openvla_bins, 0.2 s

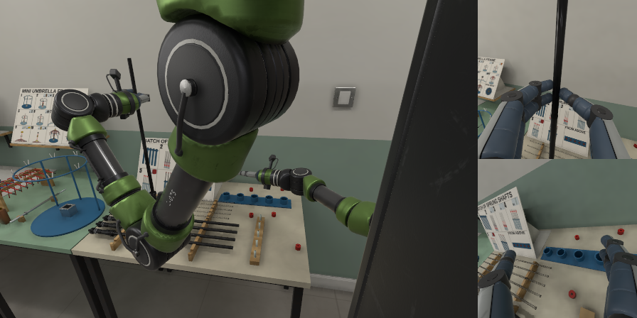R 73 70 978, -31 3 95, 94 17 31, 126, tips 0 -75 146, 12 74 147, -12 74 147. L -326 -200 738, -9 -41 91, 100 -2 9, 7, tips 0 10 145, 12 -14 147, -12 -13 147. Base. Camera 1364, -2 -92 -40

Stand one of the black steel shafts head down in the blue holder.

128 128 128 128 128 128 255 128 128 128 128 128 128 128 128 128 159 121 148 129 130 127 0 128 128 128 128 128 128 128 128 128 128 128 128
